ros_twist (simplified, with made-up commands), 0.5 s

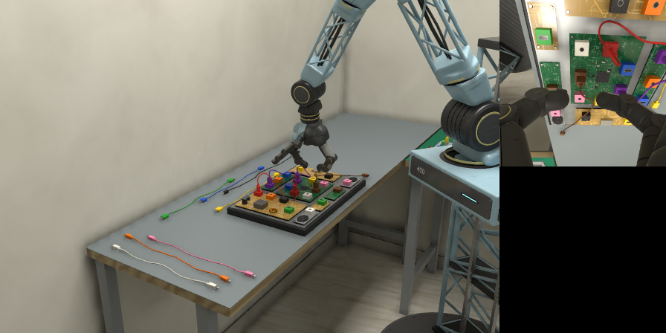R 388 -336 127, -13 -14 -98, 61 -79 3, 33, tips 0 -29 158, 30 126 156, 0 27 160, -30 125 156. Base. Camera 1036 1105 739, -27 -89 -36, -95 30 -3

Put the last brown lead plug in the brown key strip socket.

twist: {linear: {x: 0.000, y: 0.001, z: 0.022}, angular: {x: 0.00, y: 0.00, z: 0.00}}
gripper: {position: 0.030}
thumb: {thumb_x: 0.000, thumb_y: 0.005, thumb_z: -0.002}
index: {index_x: 0.000, index_y: 0.000, index_z: 0.000}
middle: {middle_x: 0.000, middle_y: -0.009, middle_z: -0.003}
ring: {ring_x: 0.000, ring_y: -0.003, ring_z: 0.003}
cmd_vel: {linear: {x: 0.000, y: 0.000}, angular: {z: 0.000}}
